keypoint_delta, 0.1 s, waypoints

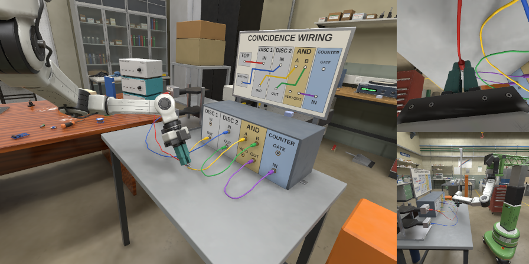R -30 390 644, 38 85 -35, 68 0 73, 11. Base. Camera 457, 2 39 92, 100 -5 0

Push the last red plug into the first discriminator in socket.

R502473511529500528506500518 B500500499
